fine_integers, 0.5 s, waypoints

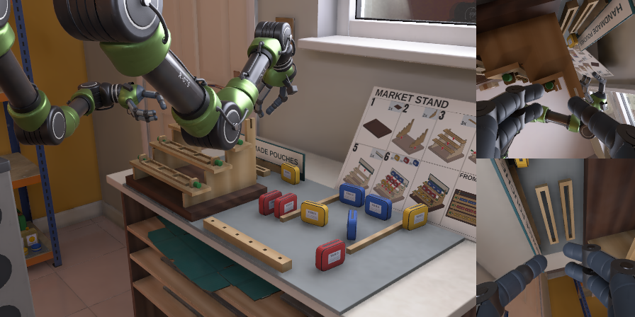R 729 -22 1063, 0 44 -90, -95 27 13, 17, tips 0 -18 145, 12 16 146, -12 17 147. L 620 300 1041, 4 -96 -28, 90 -9 42, 25, tips 0 22 146, 12 -20 147, -12 -20 147. Base. Camera -421 -873 1419, 73 60 -33, 63 -78 -3
72884,-2235,106349,-16675,22797,5212,1682,0,-1752,14514,1151,1625,14648,-1152,1655,14677,62045,30036,104123,16099,10487,-7346,2481,0,2156,14586,1152,-2038,14655,-1152,-2034,14688,0,0,0

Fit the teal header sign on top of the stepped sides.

78360,901,95508,-18665,23102,1899,1689,0,-1721,14589,1152,1621,14710,-1151,1649,14695,62048,30014,104105,16105,10486,-7354,2469,0,2187,14616,1151,-2027,14661,-1151,-2023,14693,-1,-4,4
